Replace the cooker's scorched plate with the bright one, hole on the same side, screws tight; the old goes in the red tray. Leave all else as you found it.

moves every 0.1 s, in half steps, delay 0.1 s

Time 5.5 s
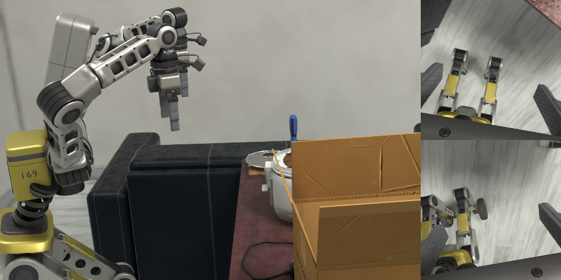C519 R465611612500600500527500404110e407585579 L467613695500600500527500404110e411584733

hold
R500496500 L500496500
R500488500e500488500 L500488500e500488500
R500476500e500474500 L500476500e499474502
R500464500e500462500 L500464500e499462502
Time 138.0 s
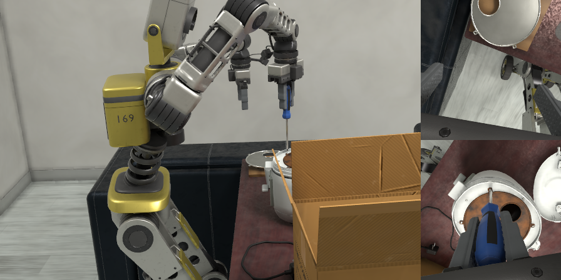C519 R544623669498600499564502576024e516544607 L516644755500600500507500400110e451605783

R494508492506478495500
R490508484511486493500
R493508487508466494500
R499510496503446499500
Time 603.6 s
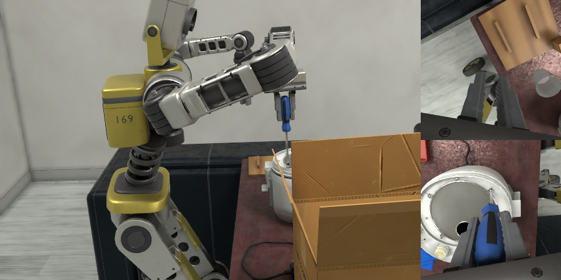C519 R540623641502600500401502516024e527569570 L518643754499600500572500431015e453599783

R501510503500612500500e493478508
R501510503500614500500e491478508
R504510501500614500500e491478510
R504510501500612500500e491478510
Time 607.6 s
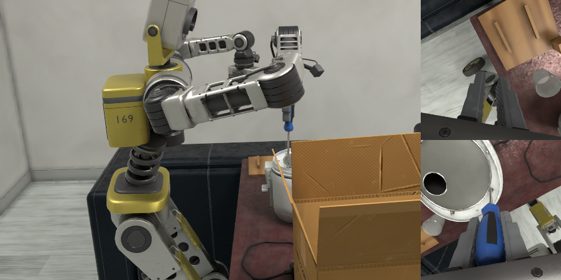C519 R542623640498600503471502404024e531580569 L518643754499600500572500431015e453599783

R499500502503386497500
R497500501501388496500e505514504
R499500502501400496500
R500502500501418498500
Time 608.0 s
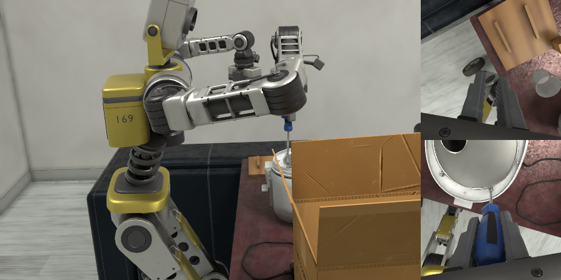C519 R542623640498600503552504415024e532584569 L518643754499600500572500431015e453599783

R500504500502452501500
R500506500
R500506500501498498500
R500510500
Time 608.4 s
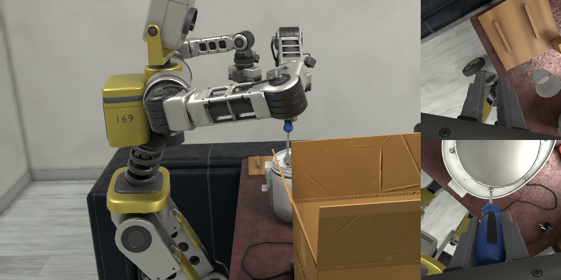C519 R542623640497600503581504441024e533586570 L518643754499600500572500431015e453599783

hold
hold
R502502501
R502496501
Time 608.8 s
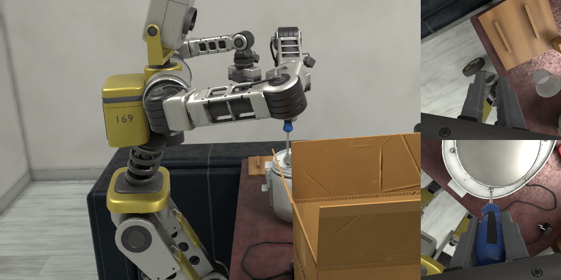C519 R542623640498600503581504441024e533586569 L518643754499600500572500431015e453599783

hold
R500502500
R500508500
R500510500
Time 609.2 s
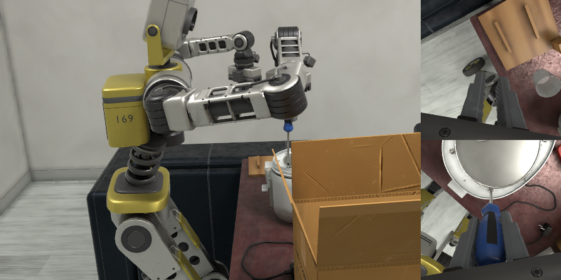C519 R542623640498600503581503441024e533586570 L518643754499600500572500431015e453599783

hold
hold
R500510500499508502500
R500510500497514501500
R496510507493510496500
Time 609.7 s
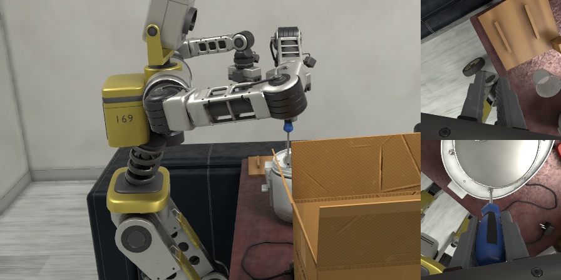C519 R542623640498600503578503438024e533586570 L518643754499600500572500431015e453599783

R492510512490510493500e505480525
R495510511491534495500e497462516
R499510502498564499500e492468500
R505510491507576504500e488488477
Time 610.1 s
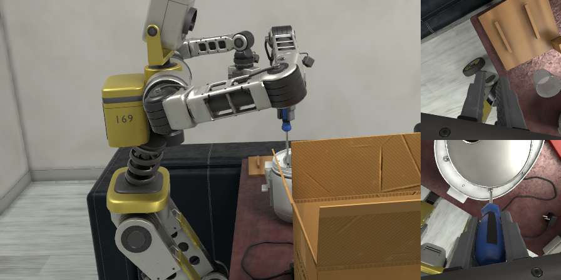C519 R541623642502600497565497424024e533581573 L518643754499600500572500431015e453599783

R507510483513580506500e486502464
R504510489510590503500e487498473
R499510496502604501500e492488491
R497510501497610501500e494482500
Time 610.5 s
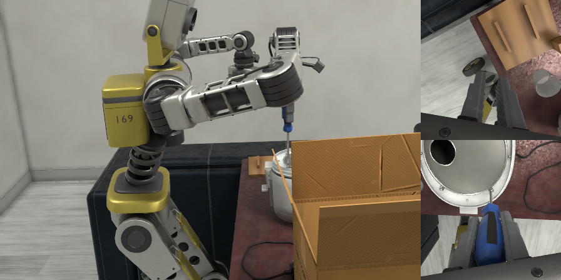C519 R541623640500600504508504400024e530579568 L518643754499600500572500431015e453599783

R498510499499610502500e493480502
R498510499500612500500
R498510499500612500500
R497510501499612502500
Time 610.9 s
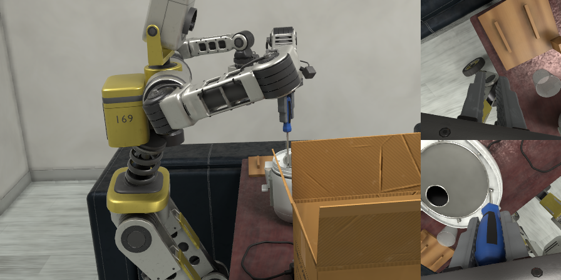C519 R541623640502600502434503425024e529574568 L518643754499600500572500431015e453599783

R499510502500612500500
R499510502500612500500
R499510502500612500500
R499510502500612500500
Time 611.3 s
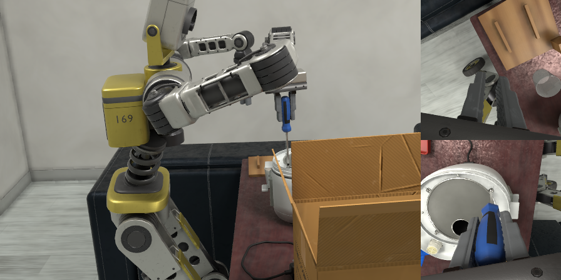C519 R540623641502600500400502507024e527569570 L518643754499600500572500431015e453599783

R501510503500612500500
R501510503500612500500
R501510503500610500500e491476510
R503510503500610500500e489474509
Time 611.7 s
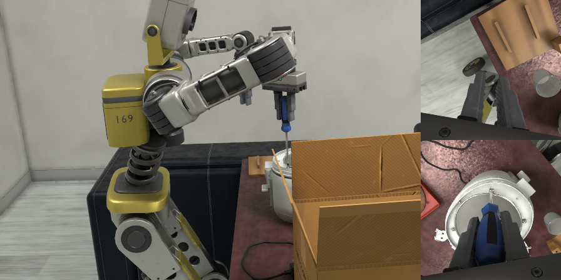C519 R540623641501600498436502577024e526565572 L518643754499600500572500431015e453599783

R504510501500612500500e491476510
R504510501500612500500e491476510
R504510501500612500500e489476509
R504510501500612500500e486476510
